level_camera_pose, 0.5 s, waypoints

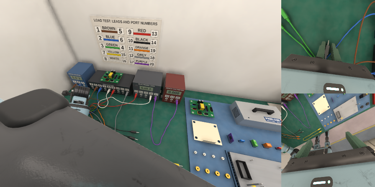R 339 122 116, 0 100 0, 89 0 -46, 110. L -411 594 428, -48 86 18, 34 0 94, 19. Base. Head 28 47. Camera 616, 0 73 68, 100 0 0
R585531279500600500589500454110 L397648357452586518534500594019 B500500500 E500500

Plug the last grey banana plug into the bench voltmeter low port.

L400650356452586518535500594019
